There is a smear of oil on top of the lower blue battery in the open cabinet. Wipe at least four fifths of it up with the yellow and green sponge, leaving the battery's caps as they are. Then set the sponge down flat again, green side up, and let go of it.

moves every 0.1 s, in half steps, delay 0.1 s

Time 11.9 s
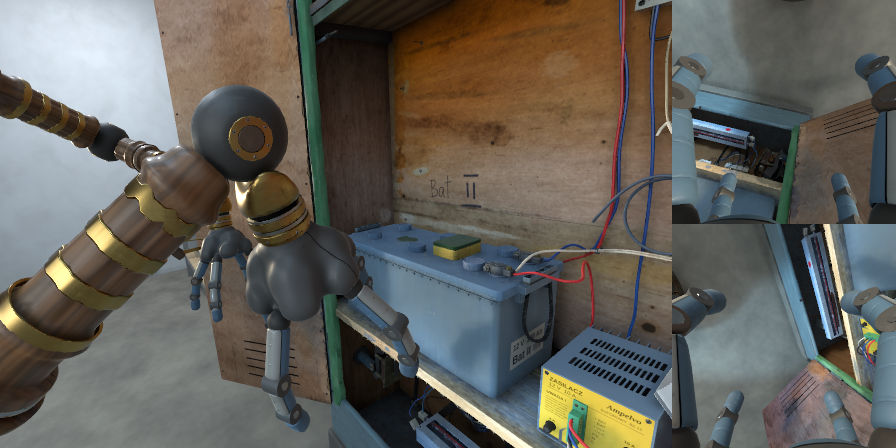C513 R502564344524594526585493448165t500406679i591500679m500591679r409500679e404555294 L435591439511599487401512506196t500610679i610500679m500390679r390500679e340487493

R537462580501494488500t500507500i489500500m500489500r511500500
R539462581501494488500t500508500i489500500m500489500r511500500
R542464579501494488500t500509500i490500500m500490500r510500500
R542464579501494488500t500509500i496500500m500496500r504500500
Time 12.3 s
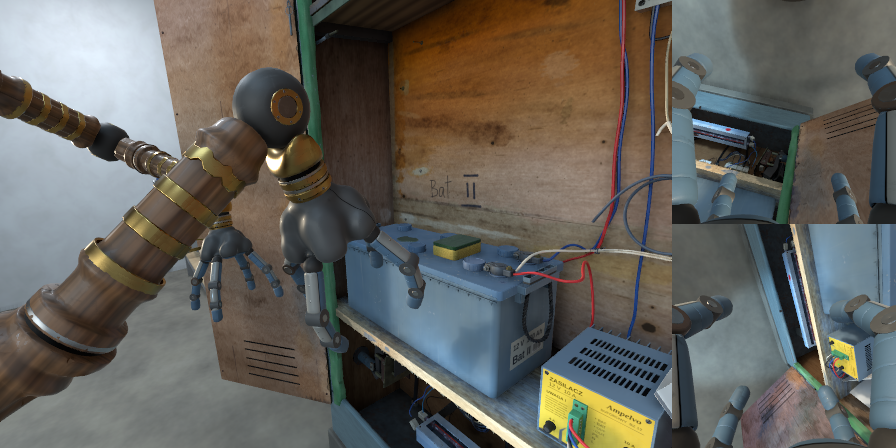C513 R511556363531591527586485452144t500415679i578500679m500578679r422500679e416551300 L435591439511599487401512506196t500610679i610500679m500390679r390500679e340487493

R542466579503492488500t500509500i497500500m500497500r503500500
R546468578503494488500t500498500e558474525
R548468577501494486500t500503500i487500499m500487499r513500499
R551470573501494486500t500501500i499500500m500499500r501500500
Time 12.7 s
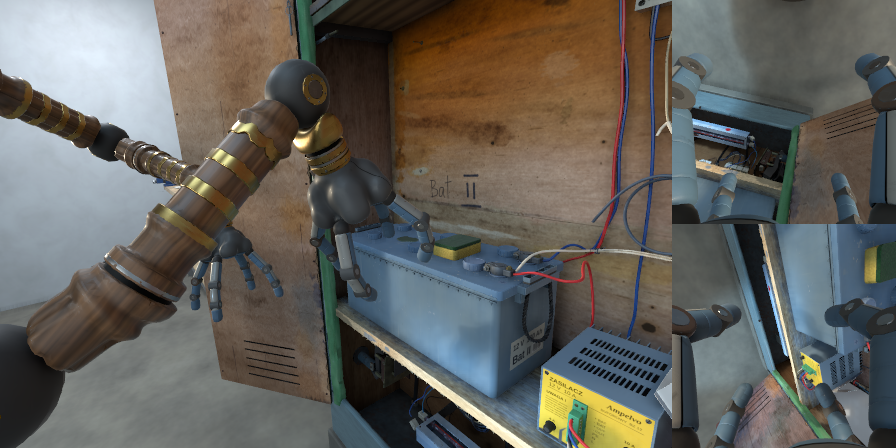C513 R521549381537589528587478456129t500424679i573500679m500573679r427500679e429546306 L435591439511599487401512506196t500610679i610500679m500390679r390500679e340487493

R553472575501494488500t500504500
R555474574501494488500t500500499i504500500m500504500r496500500
R557476572503492486500t500504500i503500500m500503500r497500500
R560478571503492486500t500503500m500501500r499500500
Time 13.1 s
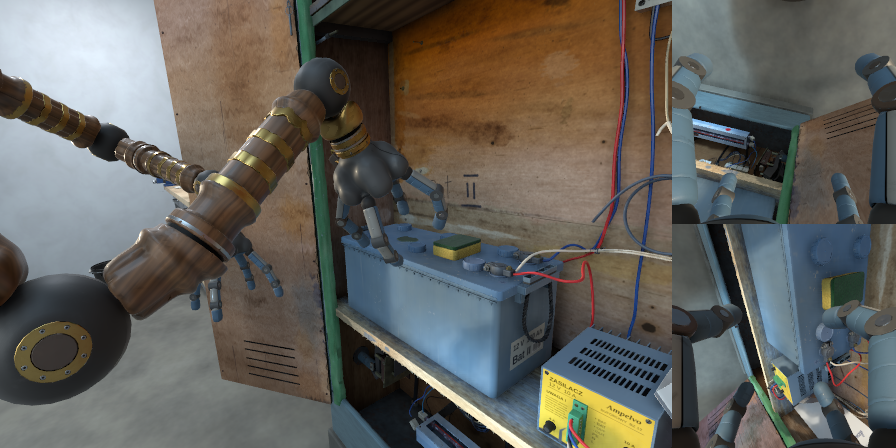C513 R533542398543585529586470460125t500425679i570500679m500570679r430500679e441538314 L435591439511599487401512506196t500610679i610500679m500390679r390500679e340487493

R563480567501494488500i501500500
R567486566501494488500
R570490561501494486500
R563494549503494486500e536460522
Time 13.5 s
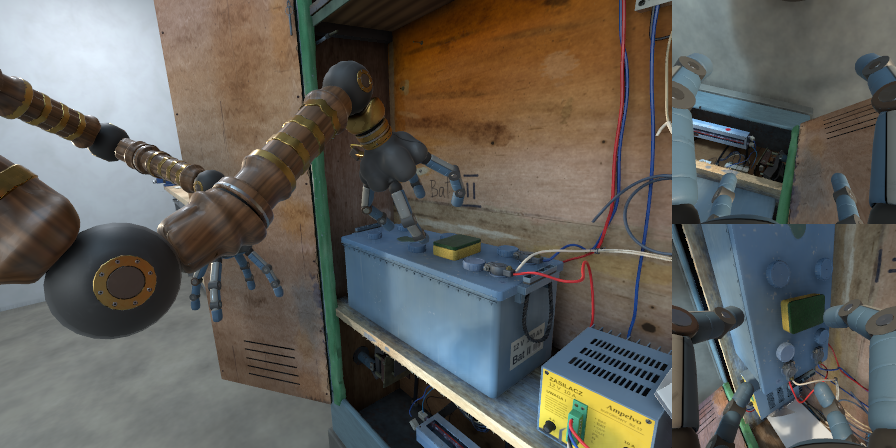C513 R547539415549581531586463464123t500428679i571500679m500571679r429500679e451529323 L435591439511599487401512506196t500610679i610500679m500390679r390500679e340487493

R553496537503494488500e529468515
R544498524503494488500e520478511
R531500517500494490500
R517500506
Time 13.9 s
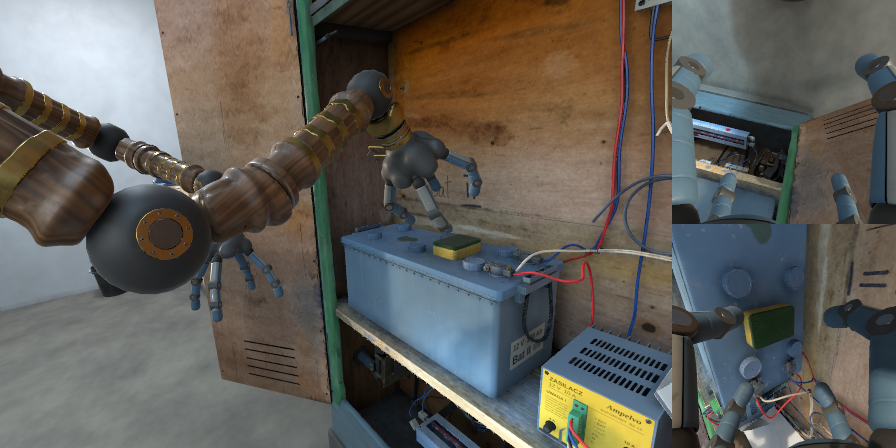C513 R560538425554577534584456468123t500428679i571500679m500571679r429500679e457521327 L435591439511599487401512506196t500610679i610500679m500390679r390500679e340487493

R506500499
R501498496502500498500
hold
R501502496
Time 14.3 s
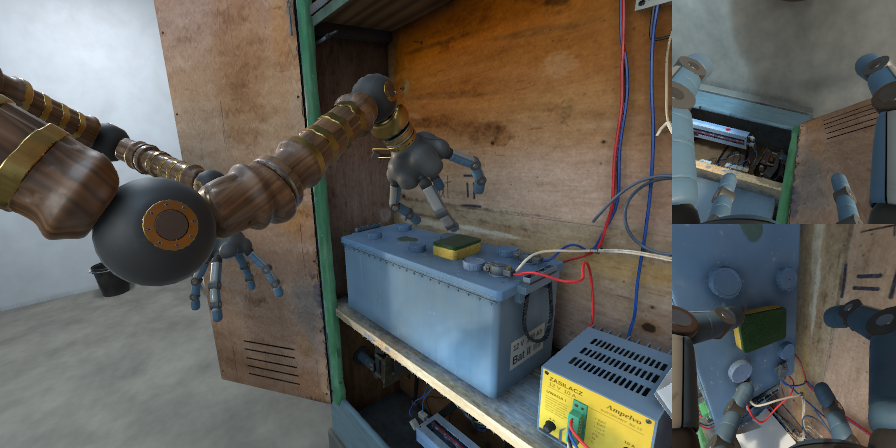C513 R562538426555576535583454469123t500428679i571500679m500571679r429500679e458520328 L435591439511599487401512506196t500610679i610500679m500390679r390500679e340487493

R513514505
R527532514
R540550523
R545562527
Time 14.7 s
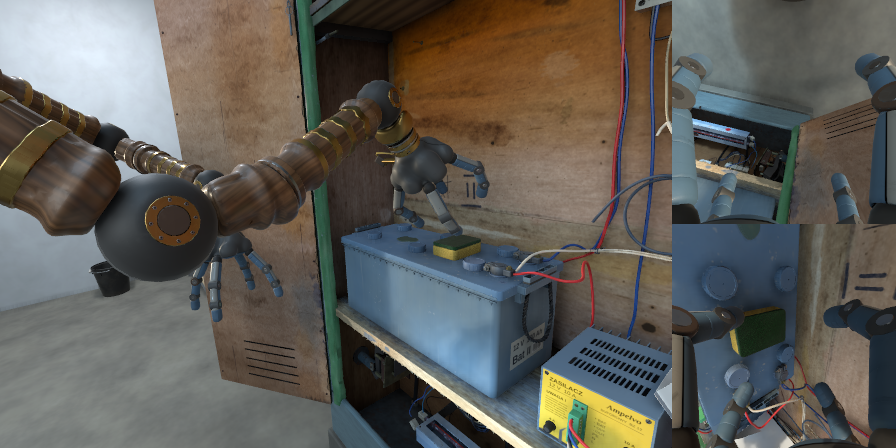C513 R565541428555576535583454468123t500428679i571500679m500571679r429500679e459519329 L435591439511599487401512506196t500610679i610500679m500390679r390500679e340487493

R538554521
R526540514t500502500i498500500m500498500r502500500
R515524507t500508500i492500500m500492500r508500500
R507514504t500512500i488500500m500488500r512500500
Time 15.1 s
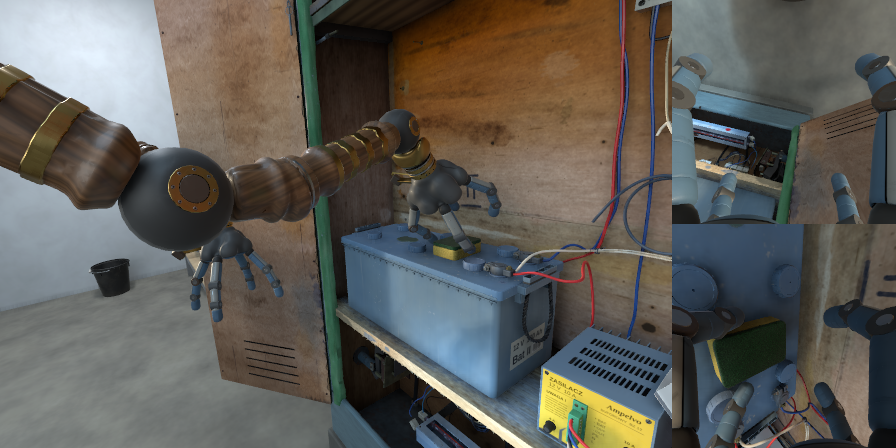C513 R574553433555576535583454469123t500428679i571500679m500571679r429500679e462513334 L435591439511599487401512506196t500610679i610500679m500390679r390500679e340487493

R504506501t500512500i488500500m500488500r512500500
R500504498t500503500i498500500m500499500r501500500
Rt500508498i488500498m500488498r512500498
Rt500502500i498500500m500498500r502500500
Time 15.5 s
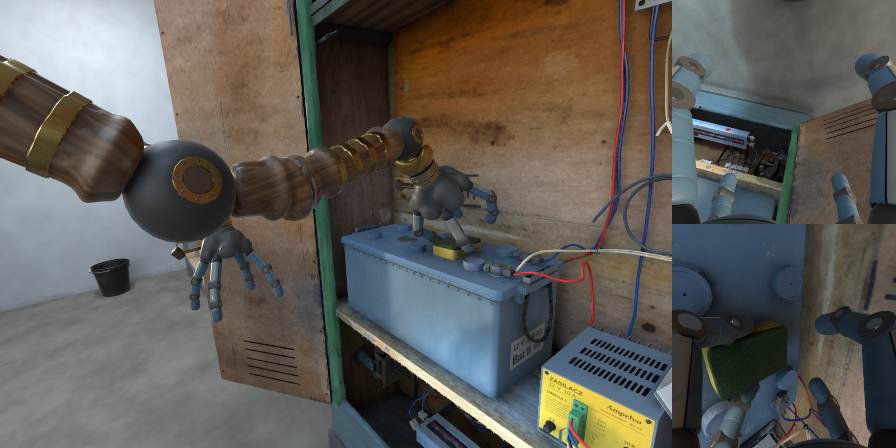C513 R575556434556575535583454469099t500441679i560500679m500560679r440500679e462511335 L435591439511599487401512506196t500610679i610500679m500390679r390500679e339487493

Rt500505500i495500500m500495500r505500500
Rt500510498i487500497m500487497r514499497
Rt500521494i471500491m500471491r530499491
Rt500523493i469500489m500469489r532499489
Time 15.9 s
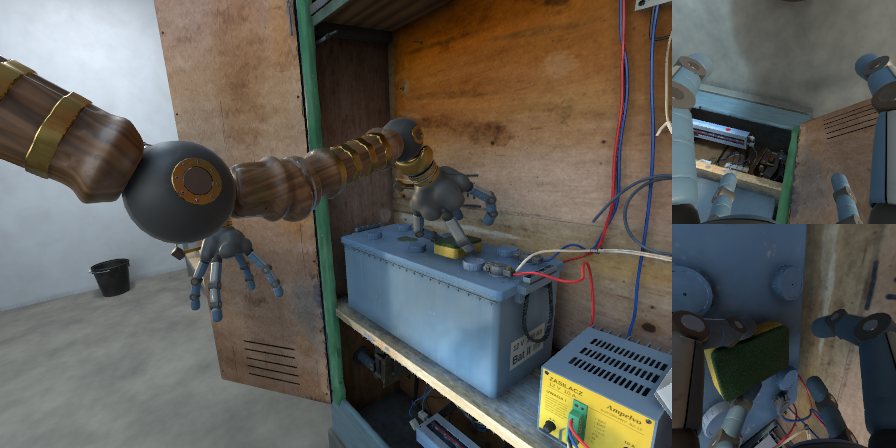C513 R575556434556575535583454469087t500446679i553500678m500553678r446501679e462512335 L435591439511599487401512506196t500610679i610500679m500390679r390500679e339487493

R499496496t500514497i485500496m500485496r518498495
R497496495t500506500i500500503m500501503r505496500
R497496495t500502501i508500506m500508506r499495503
Rt500502501i508500505m500508505r498495503
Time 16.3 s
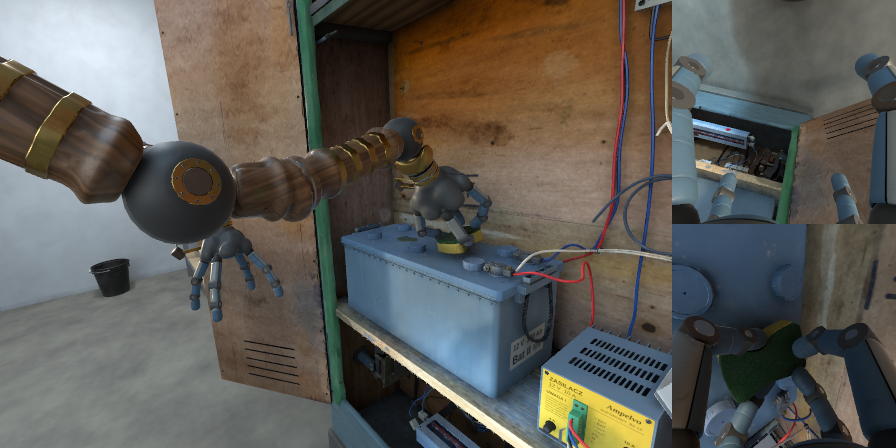C513 R575556434556575535583454469048t500460676i528500672m500528672r466505674e462512335 L435591439511599487401512506196t500610679i610500679m500390679r390500679e339487493

Rt500502501i506500503m500506503r499495502
Ri505500502m500504502r500496500
Rm500503502r501496500
R498490500t500503499i503500501
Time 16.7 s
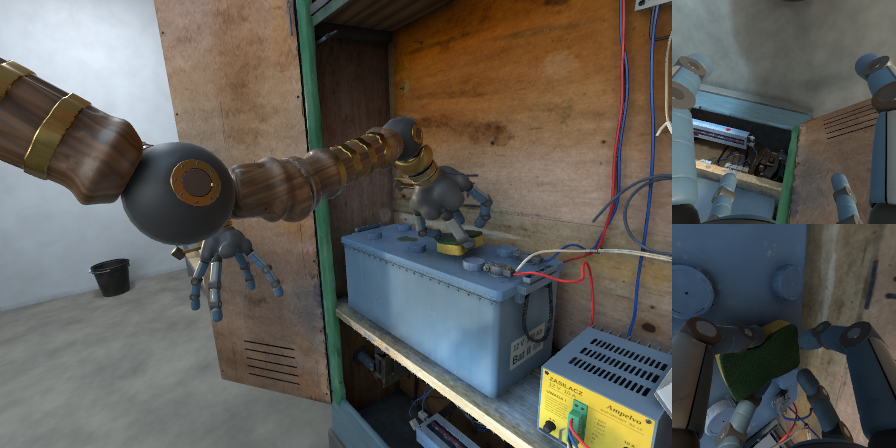C513 R575555434556575535583454469059t500458679i536500677m500536677r460504678e462512335 L435591439511599487401512506196t500610679i610500679m500390679r390500679e340487493

R496474501t500502500i502500501m500502501r502496500
R487462511i502500501m500502500
R477458528
R464460549m500501500r503496499
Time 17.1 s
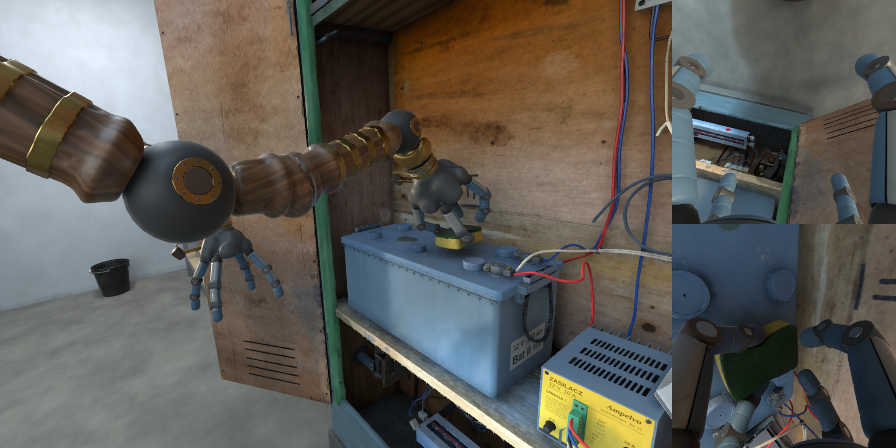C513 R574551435556575535583454468063t500456679i539500678m500539678r457504679e462511336 L435591439511599487401512506196t500610679i610500679m500390679r390500679e340487493

R450468567
R444482577e491470547
R441492581
R444504576r503497499
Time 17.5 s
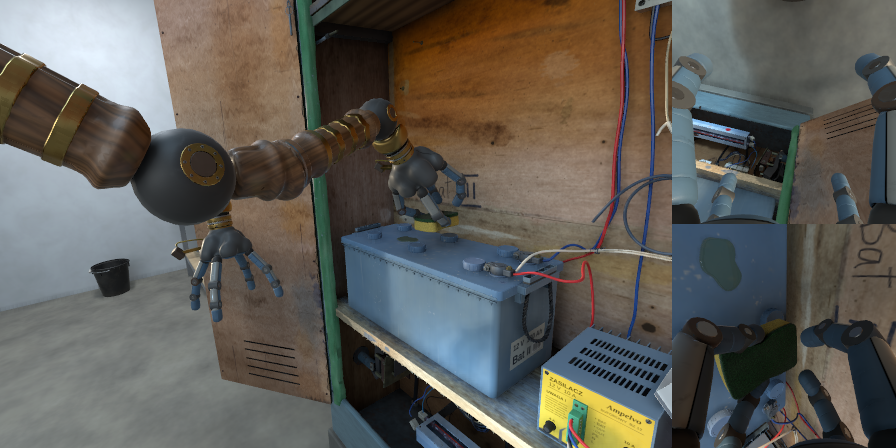C513 R564545450556575535583454468064t500456680i539500678m500540678r456503679e460507344 L435591439511599487401512506196t500610679i610500679m500390679r390500679e340487493

R451512565m500501500
R462520549
R475524531t500503499
R484520515
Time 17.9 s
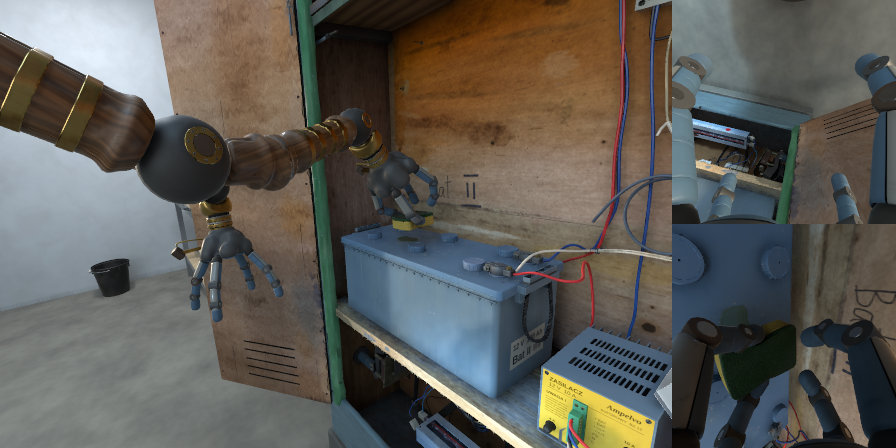C513 R554548464556576535583453468064t500456680i539500678m500540678r456503679e456503353 L435591439511599487401512506196t500610679i610500679m500390679r390500679e340487493

R493508505
hold
Ri501500500
hold
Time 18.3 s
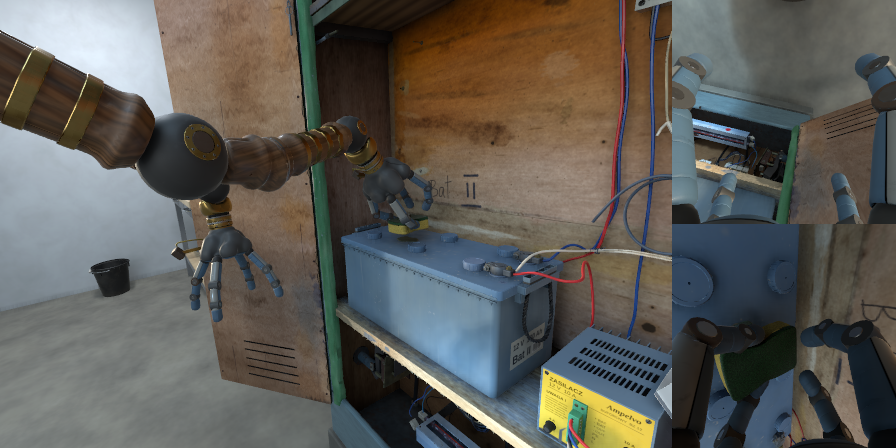C513 R552550467556575535583454468065t500456680i539500678m500541678r456503679e455502355 L435591439511599487401512506196t500610679i610500679m500390679r390500679e340487493

R497508497
R493526503
R492536508
R492534510
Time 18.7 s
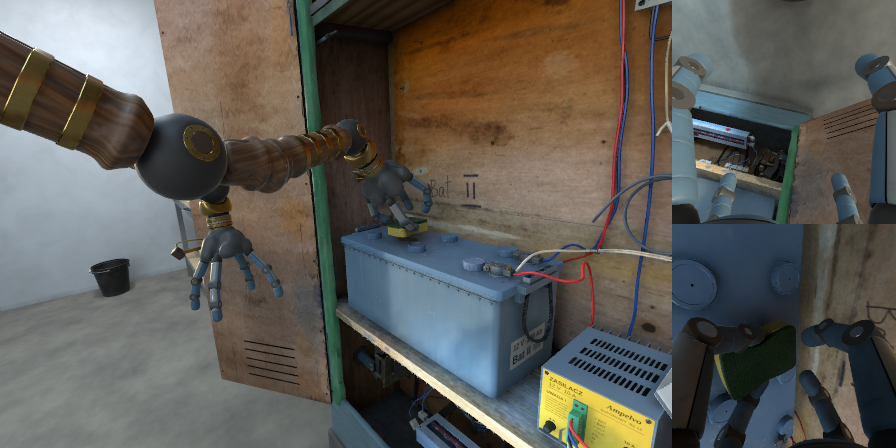C513 R551553468555576535583454469065t500456680i540500678m500541678r456503679e454502355 L435591439511599487401512506196t500610679i610500679m500390679r390500679e340487493

R500524510
R519510508
R530502496
R527500479
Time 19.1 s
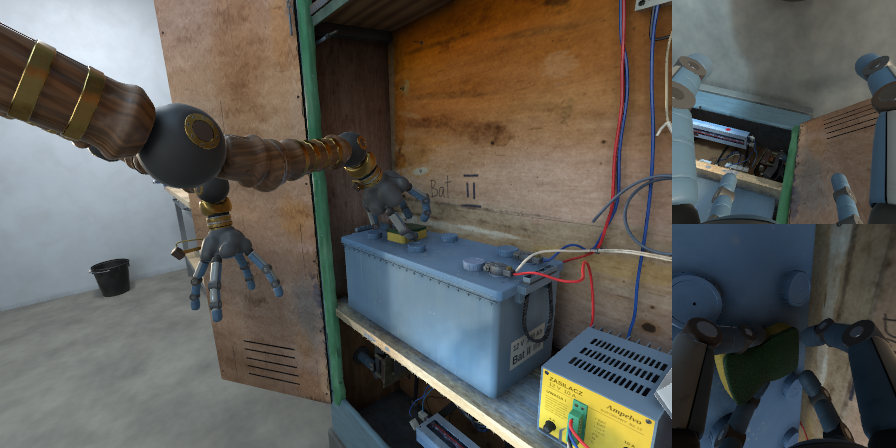C513 R553559471556575535583453469064t500457679i540500678m500541678r456504679e454497360 L435591439511599487401512506196t500610679i610500679m500390679r390500679e340487493

R509500467
R490500461
R473500465
R462500477 L498498498
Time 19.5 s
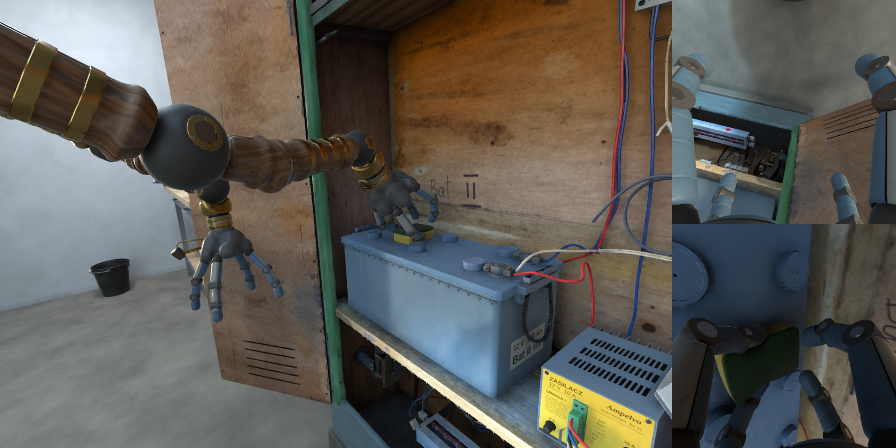C513 R555559466555576535583454468064t500457679i540500678m500541678r456504679e455501356 L435591439511599487401512506196t500610679i610500679m500390679r390500679e340487493

R462500496
R471502512
R486502524
R506500530
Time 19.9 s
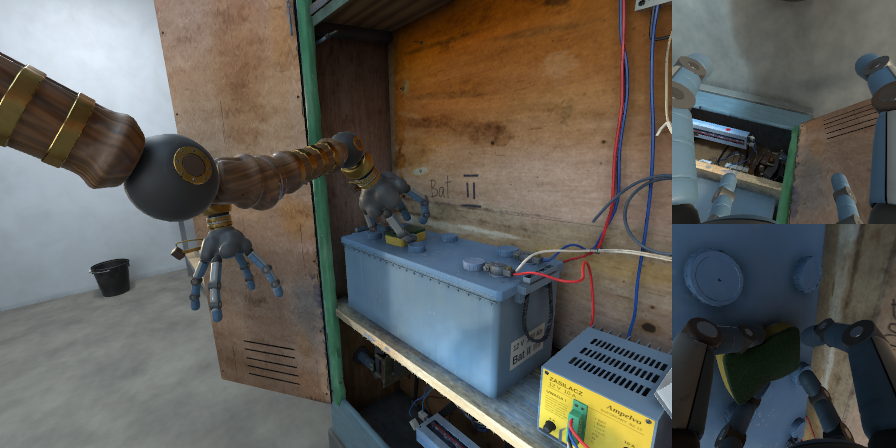C513 R549559465556575535583454469063t500458679i540500678m500541678r456505679e452508352 L435591439511599487401512506196t500610679i610500679m500390679r390500679e340487493

R523498524
R534498514
R533498497
R525498481
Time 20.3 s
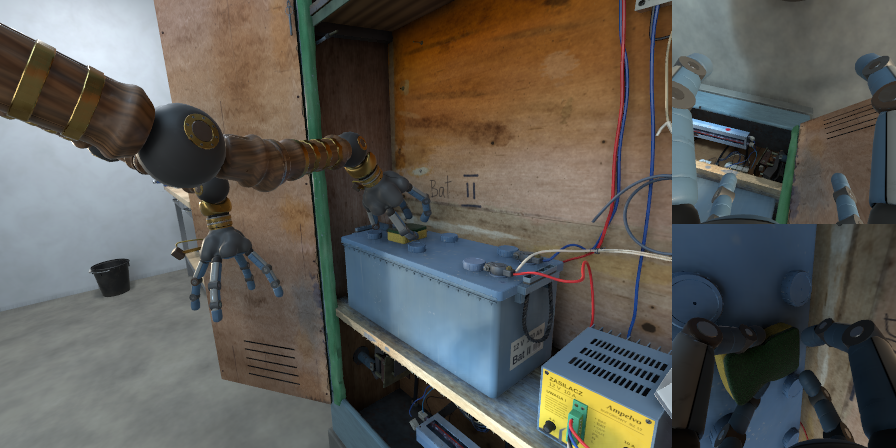C513 R553559471556576535583454469063t500458679i540500678m500541678r456505679e454497360 L435591439511599487401512506196t500610679i610500679m500390679r390500679e340487493

R509500467
R490500461
R481500467
L498498498
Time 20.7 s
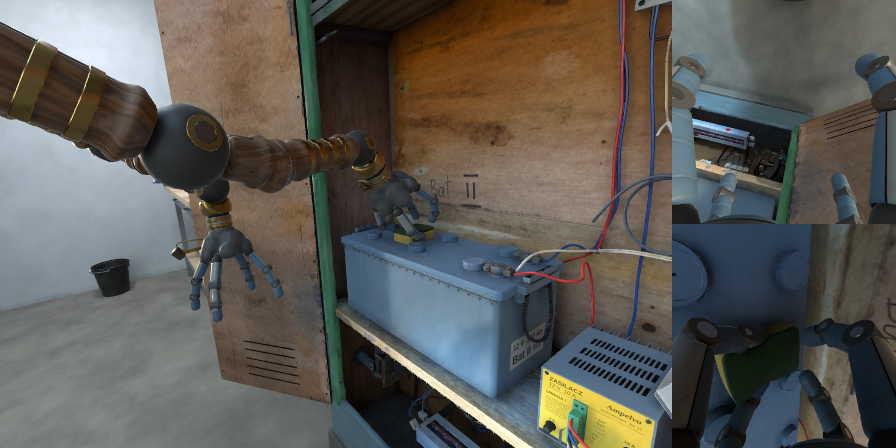C513 R555559466555576535583454468064t500457679i540500678m500541678r456504679e455501356 L435591439511599487401512506196t500610679i610500679m500390679r390500679e340487493

R495500493e506494499
hold
hold
hold
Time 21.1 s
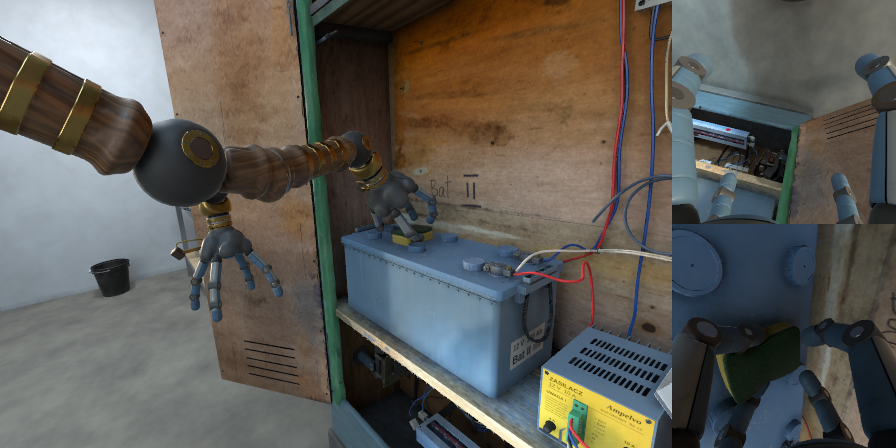C513 R554559464556575535583454468064t500457679i540500678m500541678r456504679e455504353 L435591439511599487401512506196t500610679i610500679m500390679r390500679e340487493

R500480492
R504460484
R518444467
R530440447
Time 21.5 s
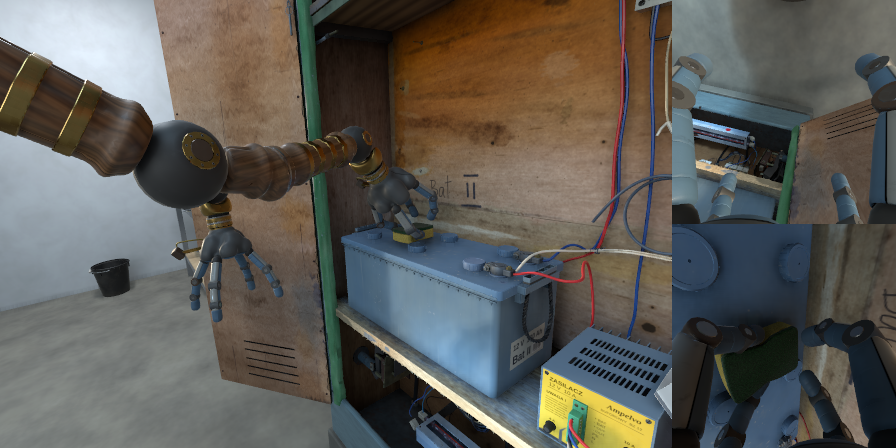C513 R555555463556575535583454468064t500457679i540500678m500541678r456504679e456505352 L435591439511599487401512506196t500610679i610500679m500390679r390500679e340487493

R542454434
R548472425
R551492421
R549510421
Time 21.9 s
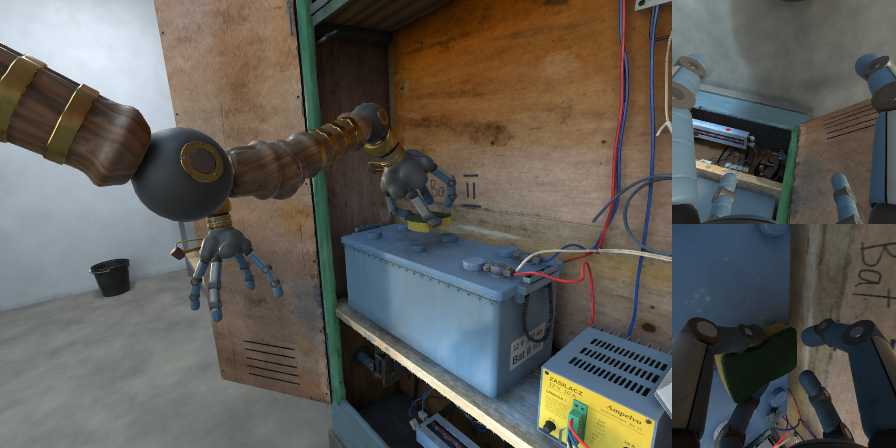C513 R563545450556575535583454469064t500457679i540500678m500541678r456504679e460508344 L435591439511599487401512506196t500610679i610500679m500390679r390500679e339487493

R542526432
R533536444
R521538462e508502481
R511532478e508498492
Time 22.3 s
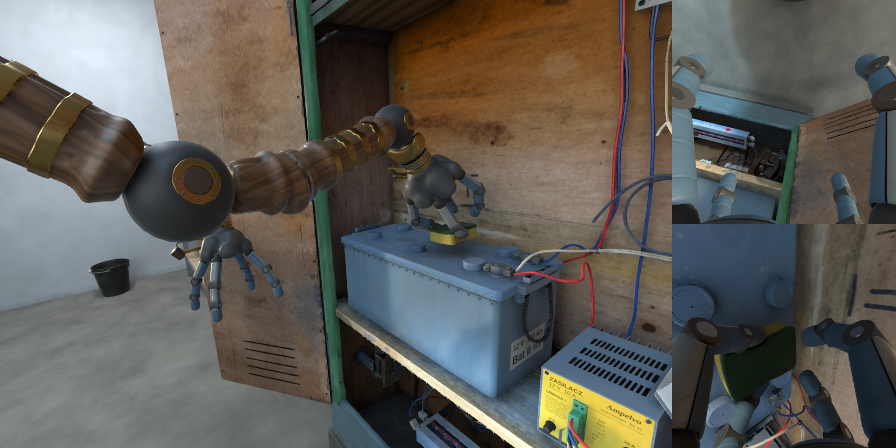C513 R573551436555576535583454469064t500457679i540500678m500541678r456504679e461512336 L435591439511599487401512506196t500610679i610500679m500390679r390500679e339487493

R505524489
R499516496
R498506498
hold
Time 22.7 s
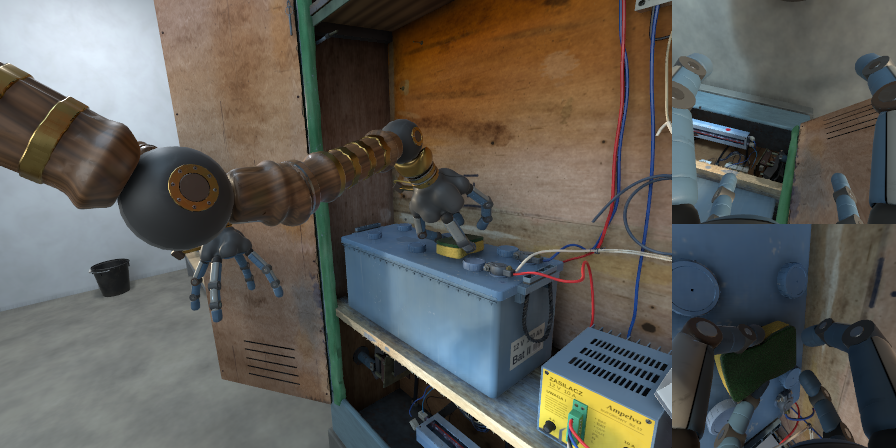C513 R574557433556575535583454469064t500457679i540500678m500541678r456504679e462513334 L435591439511599487401512506196t500610679i610500679m500390679r390500679e339487493

hold
hold
R498496498t500499500i504500501m500504501r500496500
R498494498t500485501i518500502m500518502r486496501
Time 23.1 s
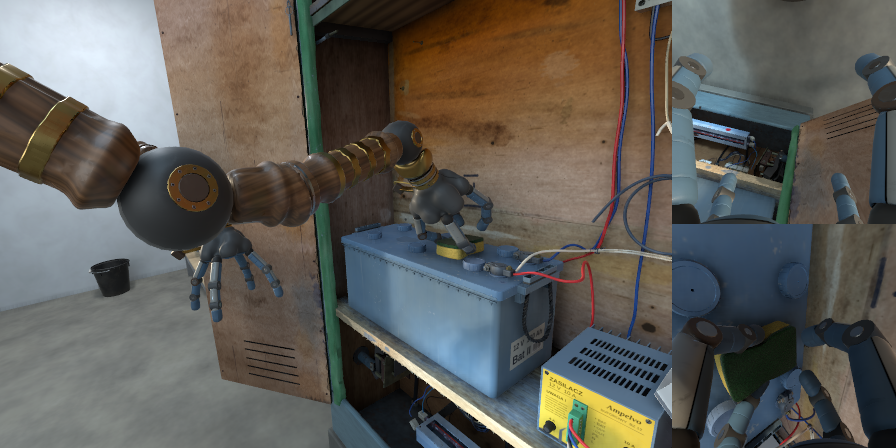C513 R574557433556575535583454468064t500457679i540500678m500541678r456504679e462513334 L435591439511599487401512506196t500610679i610500679m500390679r390500679e339487493

R498492498t500470500i533500501m500533501r471496500
R498492498t500469499i535500500m500534500r469497499
R498492498t500477498i524500499r475499498
R499492496t500490499r483500498
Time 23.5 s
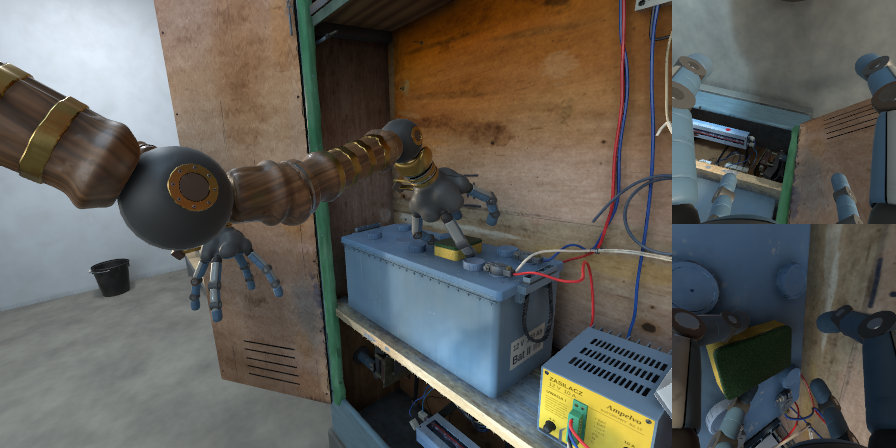C513 R574556433556575535583454469119t500429680i568500680m500568680r434500680e462513334 L435591439511599487401512506196t500610679i610500679m500390679r390500679e339487493

R499490496r488499498
R499486494t500501500r489499499
R495478493500500502500t500501500r491499499
R492466492499500504500
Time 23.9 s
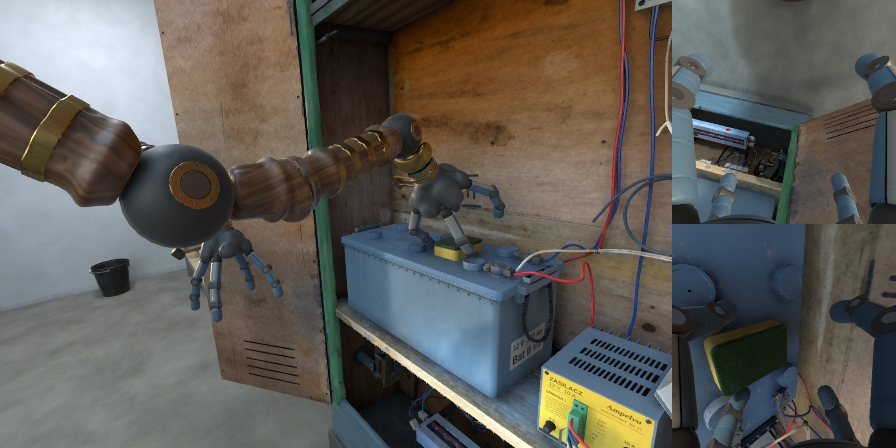C513 R574554433556575535583454469140t500420679i579500679m500579679r420500678e462513334 L435591439511599487401512506196t500610679i610500679m500390679r390500679e339487493

R484452488497500503500r499500500
R473442482497500505500r504500501
R457436472496500507500r506500501
R443432461496500507500
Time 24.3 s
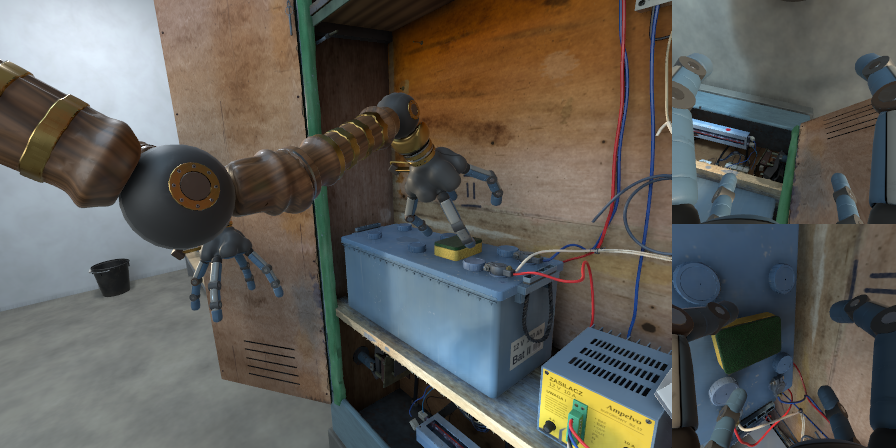C513 R571545431553578534584456470139t500420679i579500679m500579679r415500678e462513333 L435591439511599487401512506196t500610679i610500679m500390679r390500679e339487493

R432438454497500505500
R427444451497500505500e489524477
R423454450494502507500e488522479
R420458447494502509500
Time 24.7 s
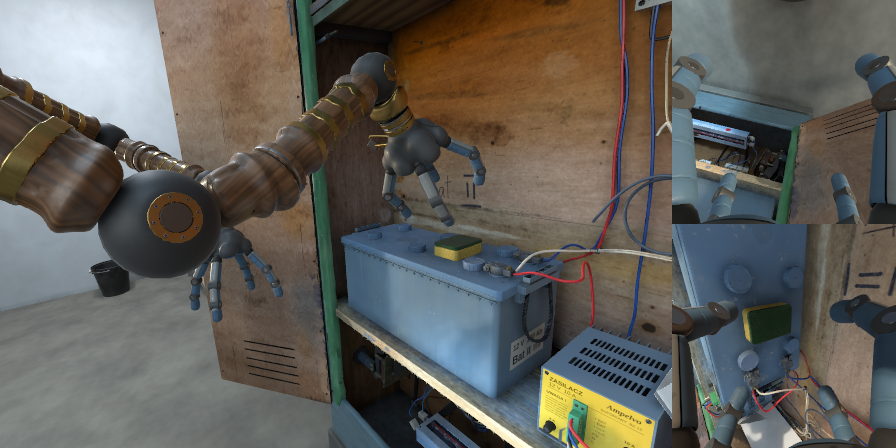C513 R556531422550580532586458471139t500421679i579500679m500579679r420500679e459519328 L435591439511599487401512506196t500610679i610500679m500390679r390500679e339487493

R418464447494500509500
R420468447494500507500
R432476454494500507500
R450484466496500507500
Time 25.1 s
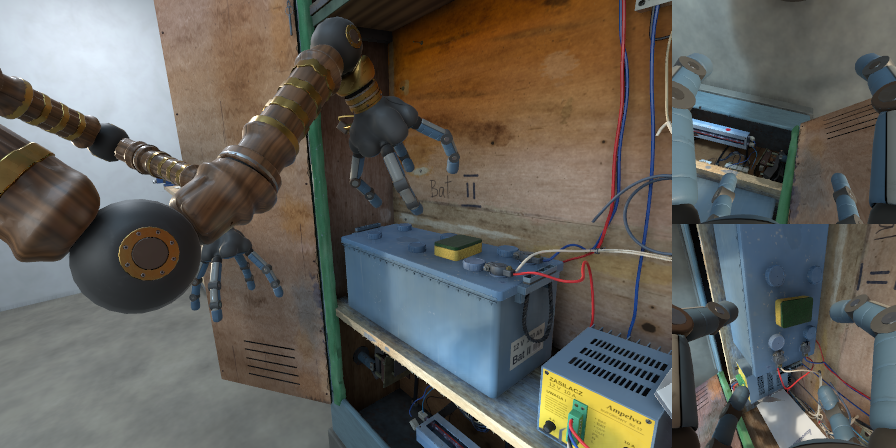C513 R539523411546584529588461472139t500421679i579500679m500579679r420500679e454526323 L435591439511599487401512506196t500610679i610500679m500390679r390500679e339487493

R474492480
R492498492497502503500
hold
hold
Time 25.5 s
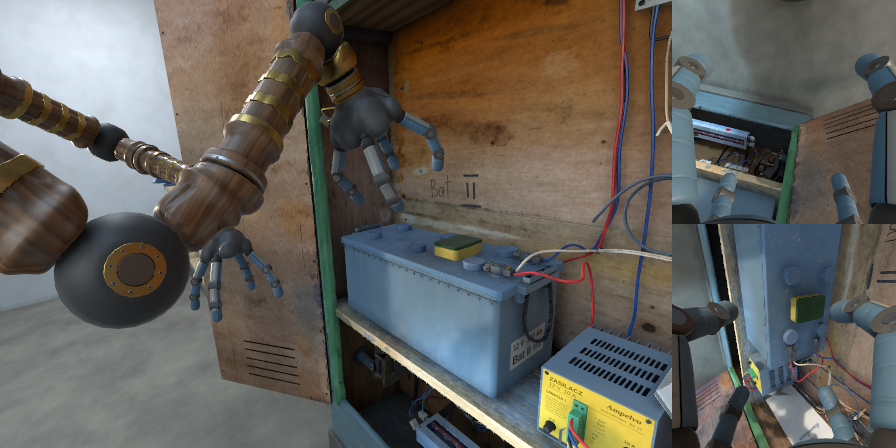C513 R532521406544585528589463472139t500421679i579500679m500579679r420500679e452527322 L435591439511599487401512506196t500610679i610500679m500390679r390500679e340487493

hold
hold
hold
hold
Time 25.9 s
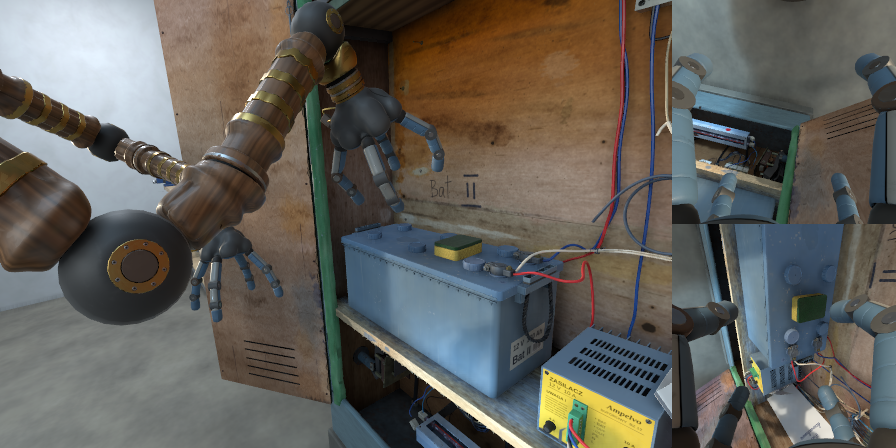C513 R532521406544586527589464472139t500421679i579500679m500579679r420500679e453527323 L435591439511599487401512506196t500610679i610500679m500390679r390500679e340487493

hold
hold
hold
hold
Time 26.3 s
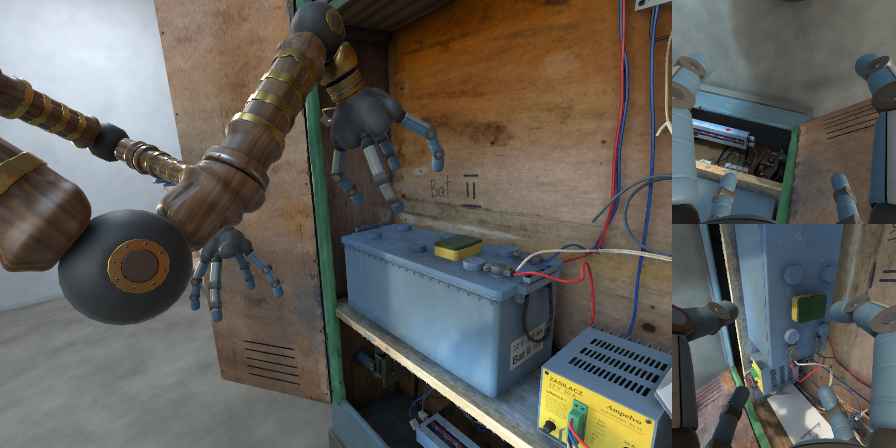C513 R532521406543586527589464472139t500421679i579500679m500579679r420500679e453527323 L435591439511599487401512506196t500610679i610500679m500390679r390500679e340487493

hold
hold
hold
hold
